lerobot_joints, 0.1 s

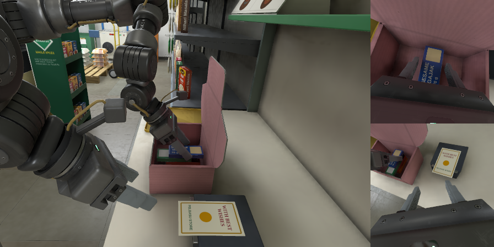R joints 115 25 -126 130 -33 -34 -37, 514 -78 146, 53 43 -73, 63 -78 0, 63. L joints 103 18 -125 116 -68 -39 17, 574 188 62, 62 10 -78, 15 -99 0, 66. Torso joints 734. Base. Camera 603 -347 405, -6 89 -44, 99 10 6
{"right_j1.pos": 115.1, "right_j2.pos": 25.1, "right_j3.pos": -125.7, "right_j4.pos": 130.2, "right_j5.pos": -32.9, "right_j6.pos": -33.8, "right_j7.pos": -37.4, "right_grip.pos": 58, "left_j1.pos": 103.2, "left_j2.pos": 17.7, "left_j3.pos": -124.5, "left_j4.pos": 116.2, "left_j5.pos": -67.9, "left_j6.pos": -39.0, "left_j7.pos": 16.9, "left_grip.pos": 60, "t1.pos": 734.2, "forward.pos": 0.0, "left.pos": 0.0, "turn_left.pos": 0.0}

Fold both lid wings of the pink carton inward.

{"right_j1.pos": 114.5, "right_j2.pos": 25.2, "right_j3.pos": -125.8, "right_j4.pos": 130.1, "right_j5.pos": -32.7, "right_j6.pos": -34.2, "right_j7.pos": -37.8, "right_grip.pos": 58, "left_j1.pos": 103.3, "left_j2.pos": 17.6, "left_j3.pos": -124.6, "left_j4.pos": 116.2, "left_j5.pos": -67.9, "left_j6.pos": -38.9, "left_j7.pos": 16.9, "left_grip.pos": 60, "t1.pos": 737.4, "forward.pos": -0.1, "left.pos": 0.0, "turn_left.pos": 0.0}
